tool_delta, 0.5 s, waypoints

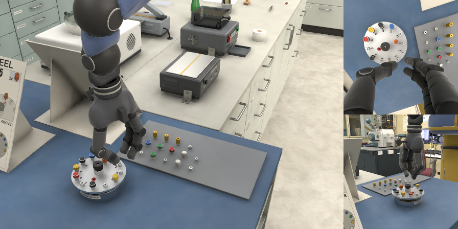R -123 548 669, 6 100 7, 72 -9 69, 15, tips 0 -19 176, 15 18 178, -15 18 178. Base. Camera 659, 0 55 84, 100 0 0

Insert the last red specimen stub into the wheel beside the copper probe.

R496666554499505436499t500500500i500500500m500499500
